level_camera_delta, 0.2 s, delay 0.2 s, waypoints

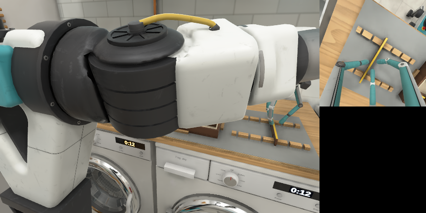R 433 363 631, 0 100 0, -92 0 39, 29, tips 0 -21 199, 18 10 199, -18 10 199. Base. Camera 427, -1 43 90, 100 2 0

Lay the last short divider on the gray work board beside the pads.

R500527500500500500491t500504500i496498500m504498500
